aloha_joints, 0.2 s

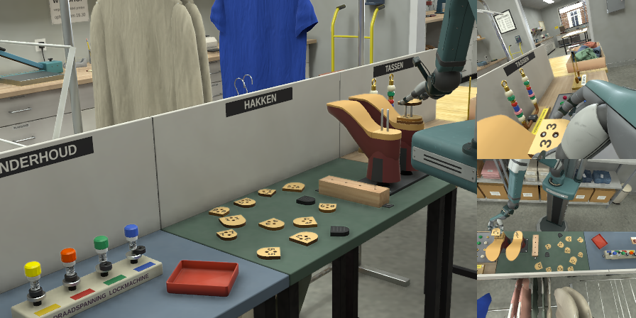R joints 23 42 113 -40 68, 676 -217 1047, 80 27 -54, 34 -94 2, 37, tips 15 9 125, 15 78 125, 6 43 67. Torso joints 738. Base. Camera -924 1005 1440, 89 -36 -28, -39 -92 -4
[0.396, 0.730, 1.969, -0.696, 1.183, 0.38, 0.015, 0.009, 0.125, 0.015, 0.078, 0.125, 0.006, 0.043, 0.067, 0.738, 0.000, 0.000, 0.000]

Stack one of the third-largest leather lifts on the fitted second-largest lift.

[0.396, 0.706, 1.976, -0.680, 1.183, 0.42, 0.016, 0.006, 0.125, 0.015, 0.081, 0.125, 0.006, 0.044, 0.067, 0.738, 0.000, 0.000, 0.000]
